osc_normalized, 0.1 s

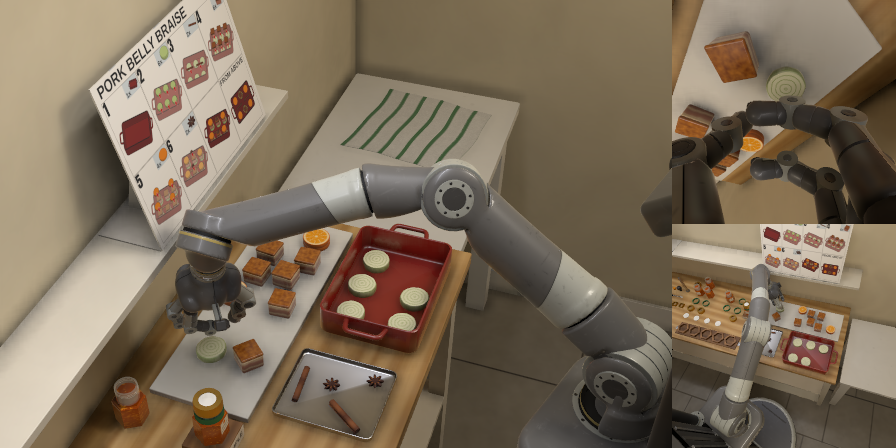R 743 261 107, 25 -14 -96, 60 80 4, 62, tips 0 -46 176, 30 -21 141, 0 39 178, -30 -21 141. Base. Camera -219 1076 1376, 48 -59 -65, -78 -62 -1

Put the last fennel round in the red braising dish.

[0.000, 0.000, 0.000, 0.000, 0.000, 0.000, 0.11, 0.000, 0.000, 0.000, 0.000, 0.000, 0.000, 0.000, 0.000, 0.000, 0.000, 0.000, 0.000, 0.000, 0.000, 0.000]
